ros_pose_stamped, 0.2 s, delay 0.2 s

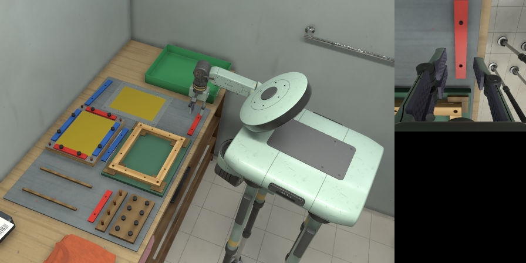R 555 -282 108, 0 0 -100, -98 -18 0, 37. Base. Camera -70 1006 1457, 29 -63 -72, -85 -51 10
pose: {position: {x: 0.5551, y: -0.2821, z: 0.1079}, orientation: {x: -0.768, y: 0.641, z: -0.001, w: 0.002}}
gripper: {position: 0.0372}
base: {forward: 0.0000, left: 0.0000, turn_left: 0.000}

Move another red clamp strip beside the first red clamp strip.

pose: {position: {x: 0.5548, y: -0.2825, z: 0.0475}, orientation: {x: -0.771, y: 0.637, z: -0.001, w: 0.002}}
base: {forward: 0.0000, left: 0.0001, turn_left: 0.000}
